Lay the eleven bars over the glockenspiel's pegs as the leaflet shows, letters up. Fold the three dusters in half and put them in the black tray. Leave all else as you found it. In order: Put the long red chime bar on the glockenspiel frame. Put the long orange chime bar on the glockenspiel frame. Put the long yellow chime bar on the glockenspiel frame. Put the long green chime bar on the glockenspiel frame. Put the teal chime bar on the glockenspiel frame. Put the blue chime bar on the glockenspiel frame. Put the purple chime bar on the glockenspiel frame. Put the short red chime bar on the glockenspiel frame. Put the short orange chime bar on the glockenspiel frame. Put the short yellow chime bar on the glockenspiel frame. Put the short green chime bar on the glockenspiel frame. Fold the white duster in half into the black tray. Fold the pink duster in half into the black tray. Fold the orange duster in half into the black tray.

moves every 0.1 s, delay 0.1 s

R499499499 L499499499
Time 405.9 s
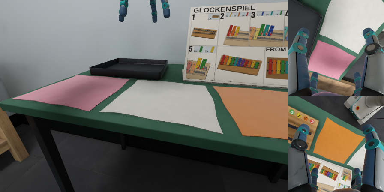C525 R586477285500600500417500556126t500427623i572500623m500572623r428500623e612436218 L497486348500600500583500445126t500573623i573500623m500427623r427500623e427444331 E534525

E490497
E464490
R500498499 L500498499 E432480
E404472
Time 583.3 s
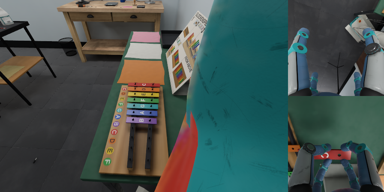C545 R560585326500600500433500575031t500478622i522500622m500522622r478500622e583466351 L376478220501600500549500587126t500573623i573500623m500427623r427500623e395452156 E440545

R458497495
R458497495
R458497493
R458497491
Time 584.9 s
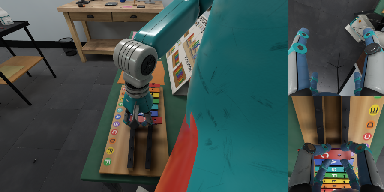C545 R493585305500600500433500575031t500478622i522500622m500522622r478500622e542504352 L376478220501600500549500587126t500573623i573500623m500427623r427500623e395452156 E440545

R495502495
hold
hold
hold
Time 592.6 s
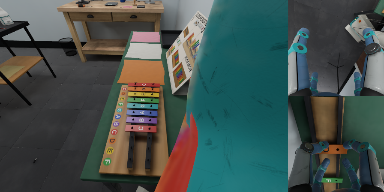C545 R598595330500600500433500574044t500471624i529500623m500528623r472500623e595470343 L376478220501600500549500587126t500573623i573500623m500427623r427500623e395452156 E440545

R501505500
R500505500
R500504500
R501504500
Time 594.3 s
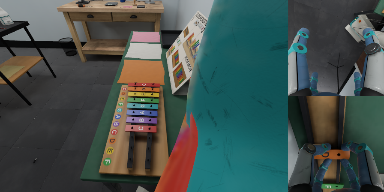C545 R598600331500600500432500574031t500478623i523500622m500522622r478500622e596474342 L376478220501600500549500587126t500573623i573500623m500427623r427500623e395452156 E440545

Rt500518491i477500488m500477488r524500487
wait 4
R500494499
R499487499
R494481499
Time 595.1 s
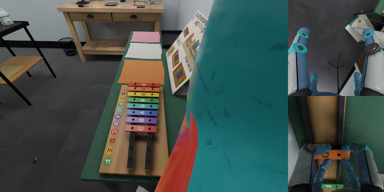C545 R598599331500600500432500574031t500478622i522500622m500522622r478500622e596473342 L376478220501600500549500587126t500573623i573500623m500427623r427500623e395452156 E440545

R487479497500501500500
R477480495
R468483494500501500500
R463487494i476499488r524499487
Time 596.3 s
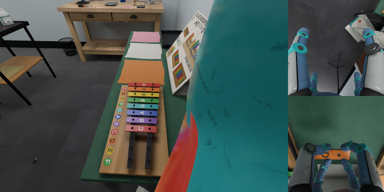C545 R555585326500600500433500574031t500478622i522500622m500522622r478500622e581469352 L376478220501600500549500587126t500573623i573500623m500427623r427500623e395452156 E440545

R460497494i477499488r524499487
R460497493i477499488r524499487
R460497491i477498488r524498487
R462498489i477498488r524498487
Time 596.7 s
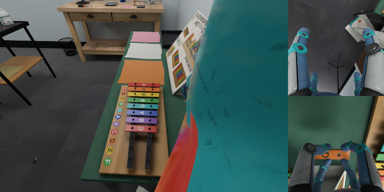C545 R537584323500600500433500574031t500478622i522500622m500522622r478500622e575477354 L376478220501600500549500587126t500573623i573500623m500427623r427500623e395452156 E440545

R462498487i477498488r524498487
R462498486i477498488r524498487e474526503
R463499484i477498488r524498487e471525503
R464499482i477498488r524498487
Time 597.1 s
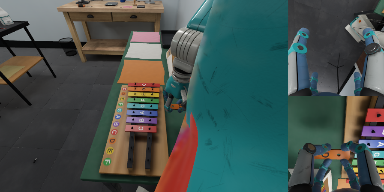C545 R521584317500600500433500574031t500478622i522500622m500522622r478500622e564488356 L376478220501600500549500587126t500573623i573500623m500427623r427500623e395452156 E440545

R465498480i477498488r524498487
R466498479i477498488r524498487
R467499478i477498488r524498487
R467500476i477498488r524498487
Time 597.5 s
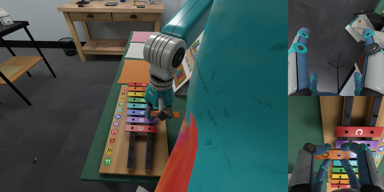C545 R507583310500600500433500574031t500478622i522500622m500522622r478500622e554497355 L376478220501600500549500587126t500573623i573500623m500427623r427500623e395452156 E440545

R469501475i477498488r524498487
R475503477i477498488r524498487
R482506480i477498488r524498487e476517489
R487506484i477498488r524498487
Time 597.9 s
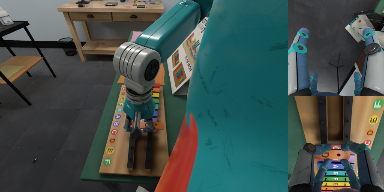C545 R493585298500600500433500574031t500478622i522500622m500522622r478500622e539509349 L376478220501600500549500587126t500573623i573500623m500427623r427500623e395452156 E440545

R491504489i477498488r524498487
R496502494i477498488m500478488r524498487
Ri477498488r524498487
Rt500518490i477497488r524497487
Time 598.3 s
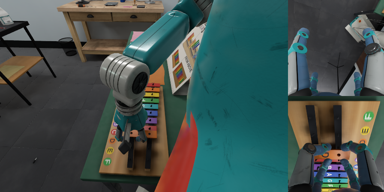C545 R490587295500600500433500574031t500478622i522500622m500522622r478500622e536512347 L376478220501600500549500587126t500573623i573500623m500427623r427500623e395452156 E440545

Ri477497488r524497487
Ri477497488m500477488r524497487
Ri477497488r524497487
Ri477497488r525497487
R501501499i477497488r525497487
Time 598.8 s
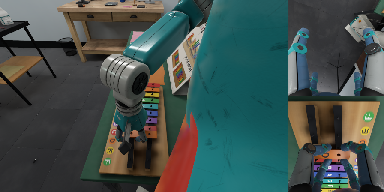C545 R490587295500600500433500574030t500478622i522500622m500522622r478500622e536512347 L376478220501600500549500587126t500573623i573500623m500427623r427500623e395452156 E440545

R501502499i477497488r525497487
R501503500i477497488r525497487
R500503500i477497488r525497487
R500502500i477497488r525497487
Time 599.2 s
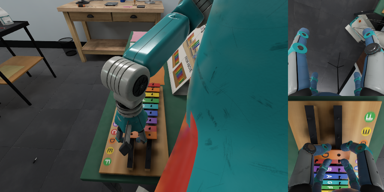C545 R490588295500600500433500574030t500478622i522500622m500522622r478500622e536512347 L376478220501600500549500587126t500573623i573500623m500427623r427500623e395452156 E440545

R501502500i477497488r525497487
R501504500i477497488r525497487
R501504499i477497488r525497487
R500502499i477497488r525497487
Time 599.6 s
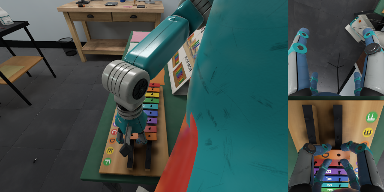C545 R490590294500600500433500574030t500478622i522500622m500522622r478500622e536513346 L376478220501600500549500587126t500573623i573500623m500427623r427500623e395452156 E440545

R500501500i477497488r525497487
Ri477497488r525497487
Ri477497488r525497487
Ri477497488r524497487
Ri477497488r524497487
Rt500509496i487498495m500488495r513498495
Rt500499500i499500500m500499500r501500500
R501498500t500499500i501500500m500501500r499500500
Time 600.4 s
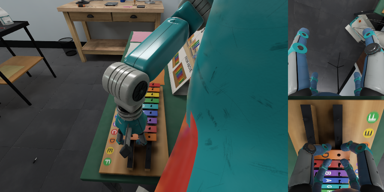C545 R490591294500600500433500574032t500477622i523500622m500522622r478500622e536514346 L376478220501600500549500587126t500573623i573500623m500427623r427500623e395452156 E440545

Rt500498500i502500500m500502500r497500500
R501498500t500498500i503500500m500503500r497500500
hold
R500498500r498500500
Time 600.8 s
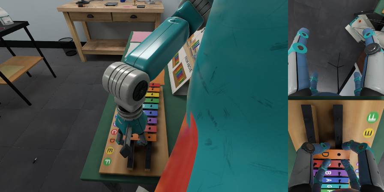C545 R490591294500600500433500574037t500474623i526500623m500525622r475500622e536514346 L376478220501600500549500587126t500573623i573500623m500427623r427500623e395452156 E440545

hold
hold
R501498499
hold
Rt500499500m500501500r499500500
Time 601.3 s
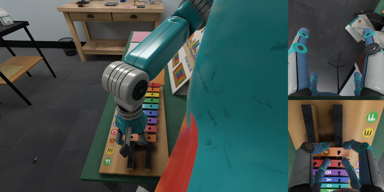C545 R490590294500600500433500574039t500474623i527500623m500526622r474500622e536513346 L376478220501600500549500587126t500573623i573500623m500427623r427500623e395452156 E440545

Rt500498500i501500500m500502500r498500500
Ri502500501m500502501r498500501
Rt500498501m500502501r498500501
R500495500
R500489500i501500500
R503485504i500500499
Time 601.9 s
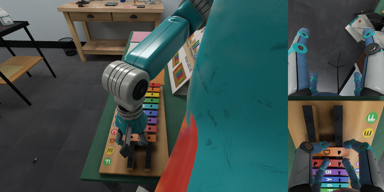C545 R490590294500600500433500574044t500471623i529500623m500528623r472500623e536513346 L376478220501600500549500587126t500573623i573500623m500427623r427500623e395452156 E440545

R509485510
R517487519
R525491528
R530494531i500500501e532470515
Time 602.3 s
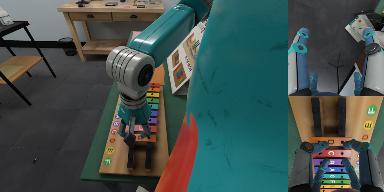C545 R493584299500600500433500574044t500471624i529500623m500529623r471500623e541508350 L376478220501600500549500587126t500573623i573500623m500427623r427500623e395452156 E440545

R533497529
R536498525
R539499522
R541499519
